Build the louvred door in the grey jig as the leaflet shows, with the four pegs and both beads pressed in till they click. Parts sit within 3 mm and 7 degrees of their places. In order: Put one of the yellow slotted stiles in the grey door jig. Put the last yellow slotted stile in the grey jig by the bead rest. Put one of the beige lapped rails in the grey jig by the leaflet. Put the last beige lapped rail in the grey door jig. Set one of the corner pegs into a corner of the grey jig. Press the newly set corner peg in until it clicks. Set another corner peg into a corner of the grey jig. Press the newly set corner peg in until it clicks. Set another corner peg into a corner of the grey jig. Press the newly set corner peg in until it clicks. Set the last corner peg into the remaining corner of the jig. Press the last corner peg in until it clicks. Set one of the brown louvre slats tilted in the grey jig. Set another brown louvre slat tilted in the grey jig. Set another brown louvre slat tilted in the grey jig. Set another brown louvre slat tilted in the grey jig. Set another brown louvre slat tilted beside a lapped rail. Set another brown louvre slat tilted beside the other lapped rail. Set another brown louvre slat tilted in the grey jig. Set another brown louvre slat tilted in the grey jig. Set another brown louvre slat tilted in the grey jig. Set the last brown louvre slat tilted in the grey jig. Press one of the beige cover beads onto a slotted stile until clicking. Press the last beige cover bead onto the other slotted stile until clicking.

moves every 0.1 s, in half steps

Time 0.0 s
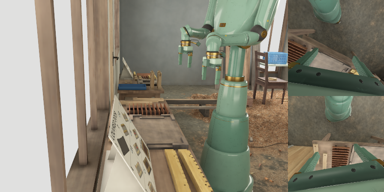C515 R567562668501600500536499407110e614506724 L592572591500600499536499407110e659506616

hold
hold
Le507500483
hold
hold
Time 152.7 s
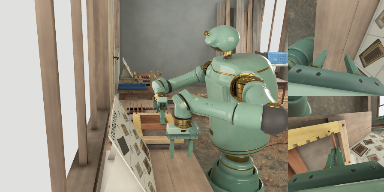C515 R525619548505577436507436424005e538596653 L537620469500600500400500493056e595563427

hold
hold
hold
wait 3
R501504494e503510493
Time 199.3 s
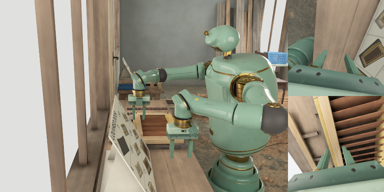C515 R494617568499600499600501508040e525571635 L537620469500600500400500493056e595563427

R500464500
R500482500
hold
hold
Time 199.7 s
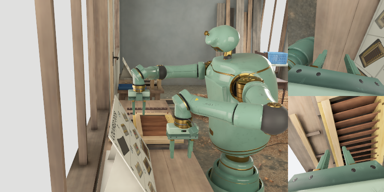C515 R494612568499600500600501508040e525568634 L537620469500600500400500493056e595563427

hold
R502498502 L502496500
R502496500e496502501 Le500506500
R502496500e491506502 Le498514498
Re487508502 Le496522497
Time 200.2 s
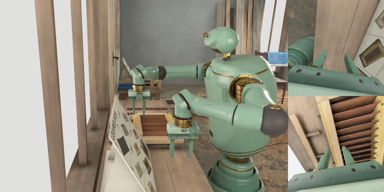C515 R495612568499600500600501508040e524568635 L537619469500600500400500493056e595565427

Re487508504 Le496526497
R502496500500502500500e485510503 Le496530497
R500498500e485510503 Le494530497
Re485508501 Le492528498
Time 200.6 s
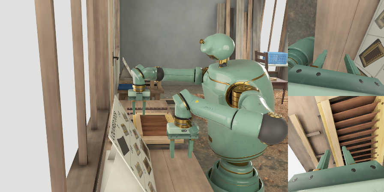C515 R494612568499600500600501508040e521571636 L537619469500600500400500493056e595571426

Re487508502 L500500500e492526498
R502500500e489506502 Le494520499
Re494504501
L500500500
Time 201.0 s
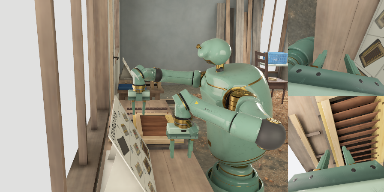C515 R494612568499600500600501508040e519572636 L537619469500600500400500493056e594575426

hold
hold
hold
hold
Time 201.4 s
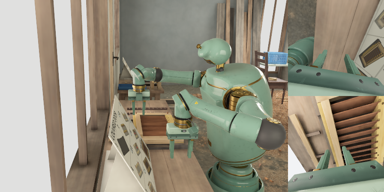C515 R494612568499600500600501508040e519572636 L537620469500600500400500493056e594575426

R498486502
R492478500
R466486498
R436502494
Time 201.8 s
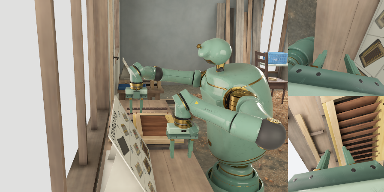C515 R489609568499600500600501508040e519570634 L537619469500600500400500493056e594575426

R420522493500498500500
R416536494
R414542494
R416546494
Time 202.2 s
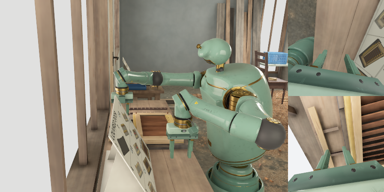C515 R471617566501600500600499508040e518575623 L537620469500600500400500493056e594575426

R426550494
R440550497
R464544497501498504500
R486532499
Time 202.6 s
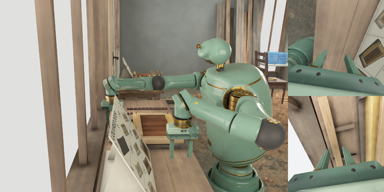C515 R461627566501600500600499509040e520579608 L537620469500600500400500493056e594575426

R496518499
hold
hold
hold
hold
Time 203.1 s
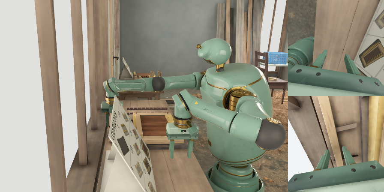C515 R461629566500600500600500509040e520580608 L537620469500600500400500493056e594575426

R500508500
R500516500500502502500
R502520500
R502518502
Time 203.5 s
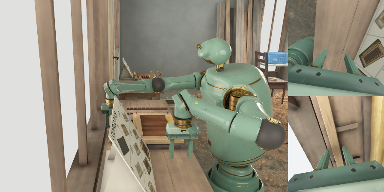C515 R460632566499600500600501508040e520582608 L537620469500600500400500493056e594575426

R502510500
hold
hold
hold
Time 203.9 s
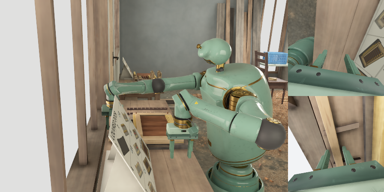C515 R461633566499600500600501508040e520583609 L537620469500600500400500493056e594575426

R500500500498500500460
hold
R500498500500500500500
R502498500
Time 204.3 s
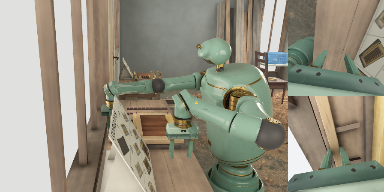C515 R460633566499600500600501508025e520583608 L537620469500600500400500493056e594575426

hold
L502498500
hold
hold
R500484500
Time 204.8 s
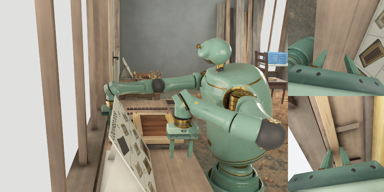C515 R461633566499600500600501508025e520583609 L537620469500600500400500493056e594575426

R504466501
R524450503
R548444505
R574454508
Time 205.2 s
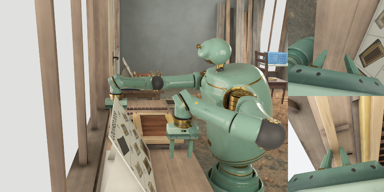C515 R467622566498600500600502508025e519580616 L537620469500600500400500493056e594575426

R596470508
R608482509501500496500
R610486509
R610488511
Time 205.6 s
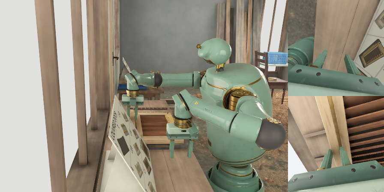C515 R489619568497600499600503508025e519579633 L537620469500600500400500493056e594575426

R610488511
R610486509
R610486509
R610486509
